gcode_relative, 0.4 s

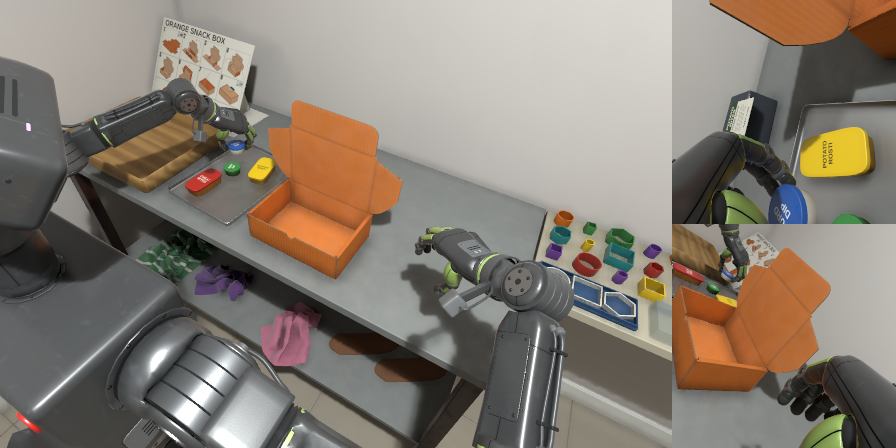R 428 -365 1038, 22 27 -94, 61 71 35, 60, tips 15 9 125, 21 84 125, 4 84 125, -13 85 121, -27 87 110. L 641 276 945, 25 26 -93, -74 67 -1, 42, tips 15 -17 124, 24 -73 125, 6 -75 125, -10 -42 56, -22 -42 51. Base. Camera -41 -400 1564, 64 32 -70, 49 -87 6

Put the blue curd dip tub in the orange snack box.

T1 G91 G1 X0.0 Y0.0 Z0.0 A0.0 B0.0 C0.0 S60.5
T2 G91 G1 X-95.6 Y-42.3 Z21.9 A0.4 B0.2 C-16.4 S27.6
